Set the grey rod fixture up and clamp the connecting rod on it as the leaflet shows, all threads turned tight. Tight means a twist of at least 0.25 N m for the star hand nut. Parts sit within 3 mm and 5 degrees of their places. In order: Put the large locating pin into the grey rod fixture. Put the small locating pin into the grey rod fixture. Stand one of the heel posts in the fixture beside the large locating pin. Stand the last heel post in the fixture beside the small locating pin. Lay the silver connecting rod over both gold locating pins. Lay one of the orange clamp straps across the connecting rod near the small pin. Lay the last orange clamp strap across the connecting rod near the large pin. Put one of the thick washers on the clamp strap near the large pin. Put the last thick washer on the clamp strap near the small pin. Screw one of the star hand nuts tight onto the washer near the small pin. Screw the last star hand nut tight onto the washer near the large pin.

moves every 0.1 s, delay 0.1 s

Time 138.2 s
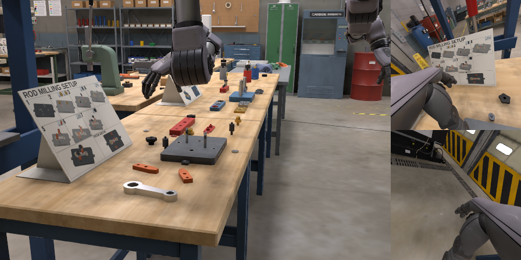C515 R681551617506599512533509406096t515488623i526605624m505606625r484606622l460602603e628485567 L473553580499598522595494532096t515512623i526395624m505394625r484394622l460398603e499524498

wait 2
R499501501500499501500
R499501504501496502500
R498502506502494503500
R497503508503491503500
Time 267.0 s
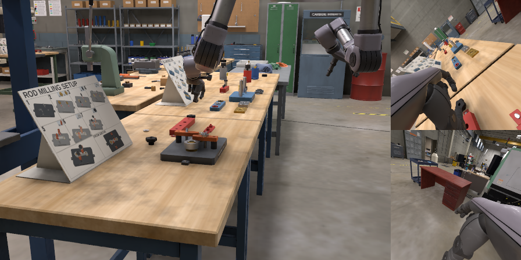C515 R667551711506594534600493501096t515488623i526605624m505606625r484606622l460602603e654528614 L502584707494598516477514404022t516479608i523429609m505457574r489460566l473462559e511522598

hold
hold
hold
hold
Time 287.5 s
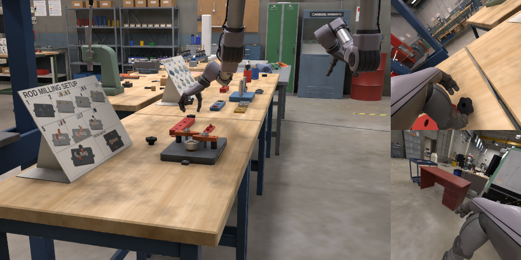C515 R668551711506594534600493501096t515488623i526605624m505606625r484606622l460602603e653528615 L493597721499600500600501496053t515487624i524420625m505419625r489460567l473462560e535522644

L500510502
L500512502
L500512501
L501510501
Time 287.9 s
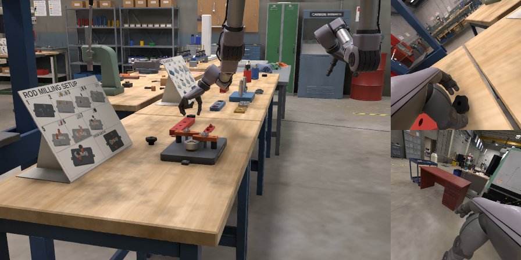C515 R668551711506594534600493500096t515488623i526605624m505606625r484606622l460602603e653528615 L494602722500600500600500496053t515487624i524420625m505419625r489460567l473462560e535521647

L500507500
L500505499
hold
L500501500
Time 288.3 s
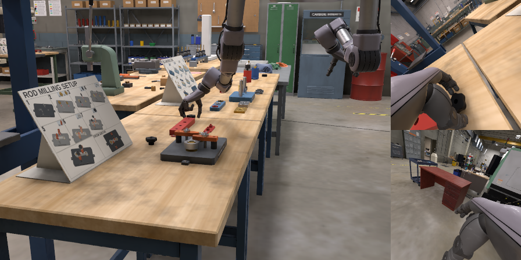C515 R668551711506594534600493500096t515488623i526605624m505606625r484606622l460602603e653528615 L494605722500600500600500496053t515487624i524420625m505419625r489460567l473462560e535520649

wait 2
Lt500498500i500502500m500502500
Lt500495500i500505500m500505500
Lm500505500
Lt500495500i500505500m500505500
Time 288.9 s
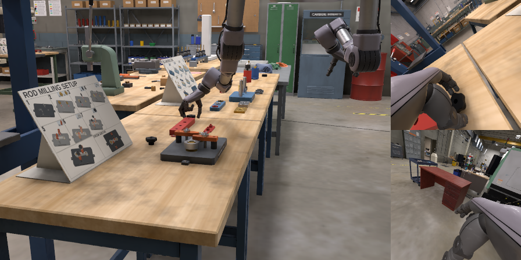C515 R668551711506594534600493501096t515488623i526605624m505606625r484606622l460602603e653528615 L494605722500600500600500496050t515486624i523421625m505421625r489460567l473462560e535520650

Lt500496500i500505500m500505500
Lt500496500i500505500m500505500
Lt500501500i500502500m500499500
Lt501489498i500505499m500505498r500500498l500500499
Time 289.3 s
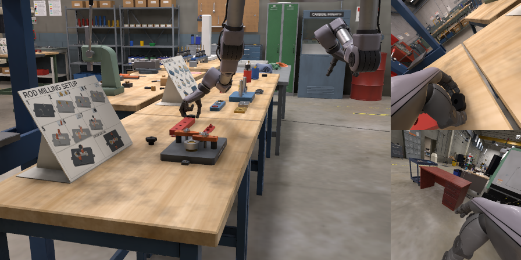C515 R668551711506594534600493501096t515488623i526605624m505606625r484606622l460602603e653528615 L494605722500600500600500496041t515482625i523427626m505426626r489460567l473462560e535520650

Lt502477494i499510497m500510496r500500497l500500497
Lt502472493i499513497m500513496r500500497
L500499501r500500497
L500495501i499513497m500514496r500500497l500500498
